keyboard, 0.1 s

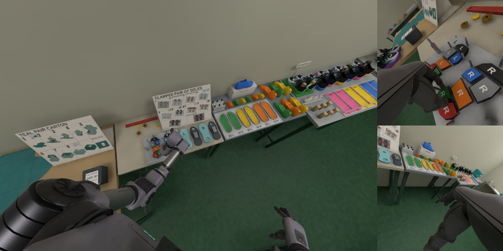R 388 698 -143, 0 100 0, 53 0 85, 96, tips 15 -12 123, 26 105 124, 5 106 125, -16 106 122, -40 102 103. L -151 911 248, 17 98 3, 94 -17 31, 10, tips 15 -28 125, 22 -63 126, 5 -43 69, -12 -41 61, -27 -39 55. Base. Head 32 64. Camera 949, 0 90 44, 100 0 0

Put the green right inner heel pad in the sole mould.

L> f1 x10
